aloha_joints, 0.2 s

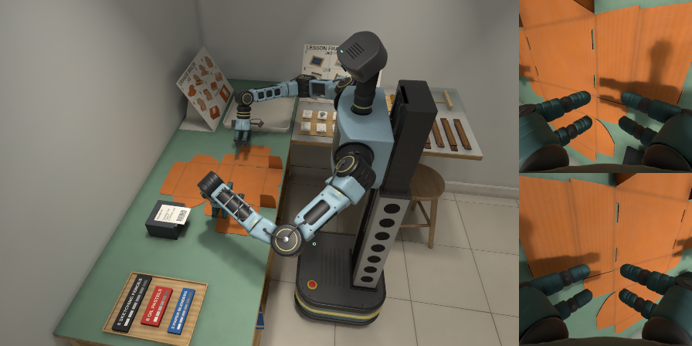R joints 58 49 -60 93 91 -80 -54, 505 -170 63, -1 44 -90, 0 90 44, 33, tips 19 -25 109, 19 24 110, -19 25 110, -19 -25 109. L joints 49 43 -46 92 83 -88 -55, 507 164 63, -1 -45 -89, 1 89 -45, 33, tips 19 25 109, 19 -24 110, -19 -25 110, -19 25 109. Torso joints 625. Base. Camera 212 992 1027, 14 -72 -68, -99 -16 -3
[0.858, 0.756, -0.800, 1.601, 1.457, -1.532, -0.954, 0.29, 0.019, 0.025, 0.109, 0.019, -0.024, 0.110, -0.019, -0.025, 0.110, -0.019, 0.025, 0.109, 1.017, 0.860, -1.042, 1.616, 1.594, -1.400, -0.942, 0.29, 0.019, -0.025, 0.109, 0.019, 0.024, 0.110, -0.019, 0.025, 0.110, -0.019, -0.025, 0.109, 0.625, 0.000, 0.000, 0.000]

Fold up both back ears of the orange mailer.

[0.924, 0.620, -0.852, 1.320, 1.386, -1.500, -1.094, 0.30, 0.019, 0.025, 0.109, 0.019, -0.025, 0.110, -0.019, -0.024, 0.110, -0.019, 0.025, 0.110, 1.049, 0.708, -1.079, 1.338, 1.542, -1.384, -1.074, 0.29, 0.019, -0.024, 0.109, 0.019, 0.024, 0.110, -0.019, 0.025, 0.110, -0.019, -0.025, 0.110, 0.625, 0.000, 0.000, 0.000]
